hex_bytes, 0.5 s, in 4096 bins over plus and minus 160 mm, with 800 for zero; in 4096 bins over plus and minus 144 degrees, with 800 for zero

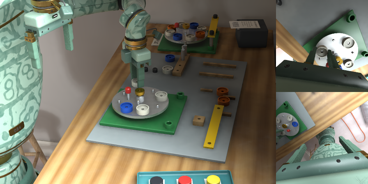R -233 500 1050, 0 100 0, -57 0 -82, 110. L -28 711 1280, 0 100 0, 43 0 -90, 36. Base. Camera 794, -2 51 86, 100 4 0

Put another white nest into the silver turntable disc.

8008008008008008000007FF7FC89E800800800C3E800800800
